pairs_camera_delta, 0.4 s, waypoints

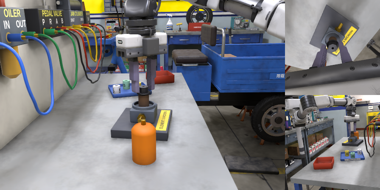R 2 -22 623, 3 96 28, 83 -18 52, 32. Camera 266, -2 -96 -29

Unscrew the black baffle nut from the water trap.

position x=+0 y=-1 z=+0 rotation rx=+0.6 ry=+28.7 rz=+8.3 grip=-24
